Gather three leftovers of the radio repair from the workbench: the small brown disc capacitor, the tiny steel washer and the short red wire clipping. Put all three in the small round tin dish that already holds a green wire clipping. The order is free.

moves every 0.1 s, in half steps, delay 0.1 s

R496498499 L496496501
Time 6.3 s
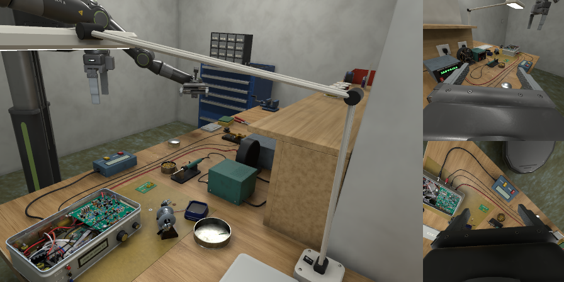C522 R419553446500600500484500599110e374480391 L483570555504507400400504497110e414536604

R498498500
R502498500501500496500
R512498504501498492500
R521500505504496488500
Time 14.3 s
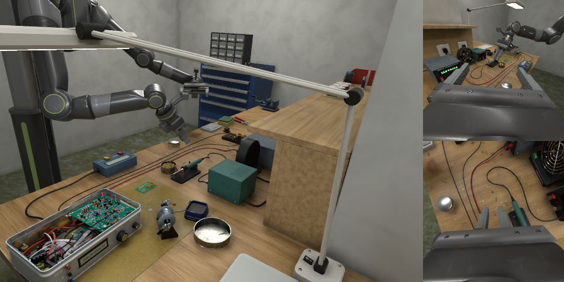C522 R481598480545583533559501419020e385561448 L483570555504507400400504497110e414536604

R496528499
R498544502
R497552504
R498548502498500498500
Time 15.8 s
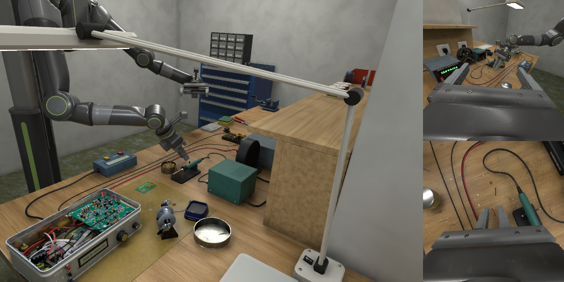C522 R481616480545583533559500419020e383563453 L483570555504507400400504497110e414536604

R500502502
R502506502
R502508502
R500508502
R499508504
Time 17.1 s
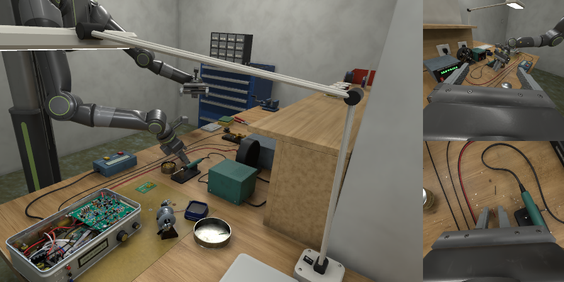C522 R482620480545583533559500419020e384563455 L483570555504507400400504497110e414536604

R498508500
R498498500
hold
hold
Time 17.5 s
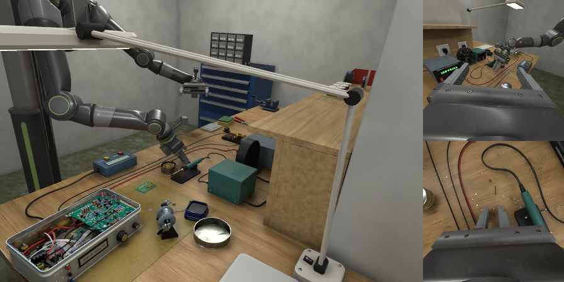C522 R481620480545583533559500419020e384563455 L483570555504507400400504497110e414536604

R498498502
hold
hold
R498498502500500500480
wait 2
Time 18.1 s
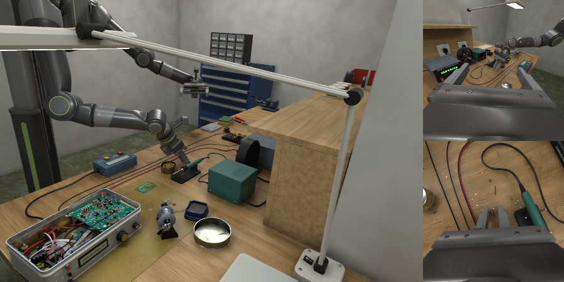C522 R482620480545583533559500419020e384563455 L483570555504507400400504497110e414536604

hold
hold
hold
hold
R498494500
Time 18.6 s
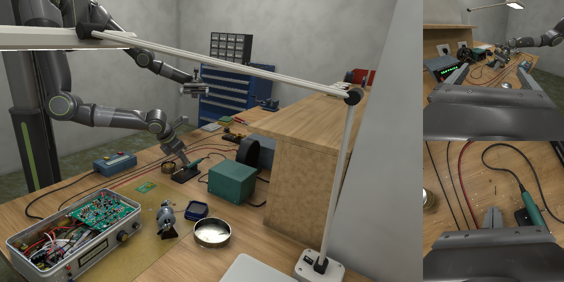C522 R482620480545583533559500419001e384563455 L483570555504507400400504497110e414536604

R498488500
R500480502
R498474502
R498476502
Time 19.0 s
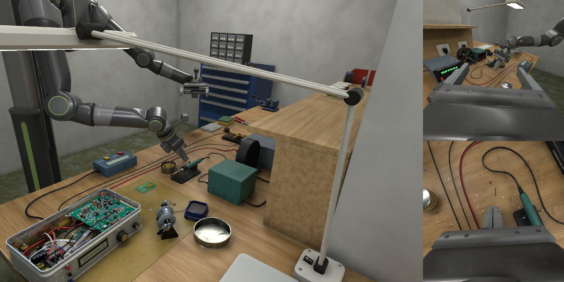C522 R482617480545583533559500419001e384563454 L483570555504507400400504497110e414536604

R498482502
R498488500
hold
hold
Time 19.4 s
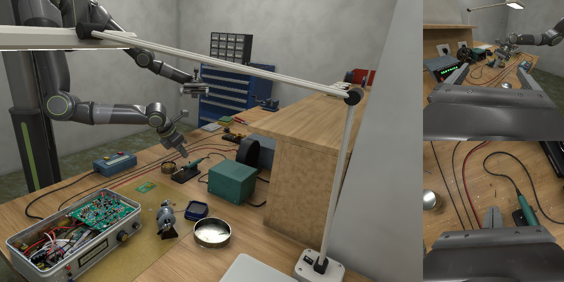C522 R482614480545583533559500419001e384563453 L483570555504507400400504497110e414536604

hold
R498476498
R501452490500502500500
R507438467500512500500
R515434444500524502500
